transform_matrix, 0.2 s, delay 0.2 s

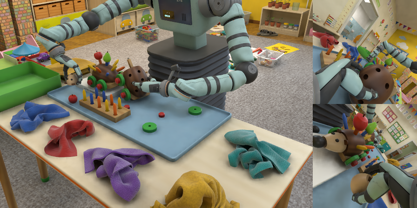R 609 -152 75, 5 6 -100, -23 97 4, 49, tips 13 8 104, 20 69 105, 5 69 105. L 454 95 93, -39 -91 -11, -92 39 6, 35, tips 13 -6 105, 12 -68 105, 5 -38 52. Base. Camera 1280 909 609, -66 -58 -47, -66 75 -1
right matrix: -0.971 -0.233 0.053 0.609 -0.230 0.971 0.056 -0.152 -0.065 0.042 -0.997 0.075; gripper: 0.049; thumb: 0.013 0.008 0.104; index: 0.020 0.069 0.105; middle: 0.005 0.069 0.105
left matrix: 0.013 -0.919 -0.394 0.454 -0.122 0.389 -0.913 0.095 0.992 0.060 -0.107 0.093; gripper: 0.035; thumb: 0.013 -0.006 0.105; index: 0.012 -0.068 0.105; middle: 0.005 -0.038 0.052
base: 0.000 0.000 0.000

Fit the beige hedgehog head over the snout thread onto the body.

right matrix: -0.839 -0.527 0.136 0.598 -0.496 0.844 0.205 -0.082 -0.223 0.105 -0.969 0.161; gripper: 0.034; thumb: 0.013 0.018 0.104; index: 0.019 0.064 0.105; middle: 0.005 0.063 0.104
left matrix: 0.014 -0.919 -0.394 0.454 -0.116 0.390 -0.913 0.095 0.993 0.059 -0.101 0.093; gripper: 0.020; thumb: 0.016 -0.037 0.099; index: 0.015 -0.043 0.100; middle: 0.005 -0.037 0.054
